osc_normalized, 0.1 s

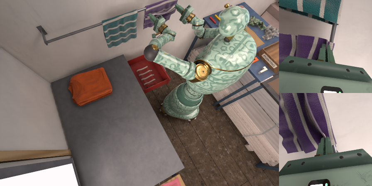R 499 -99 1272, 99 3 17, -17 -1 99, 3. L 577 109 1269, 98 -6 17, -17 0 99, 3. Base. Camera 18 803 1996, 25 -27 -93, -72 -70 1

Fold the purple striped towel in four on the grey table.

[-0.012, 0.008, 0.080, -0.008, 0.061, -0.015, 0.99, -0.008, 0.012, 0.074, 0.007, 0.052, -0.058, 0.97, 0.000, 0.000, 0.000]
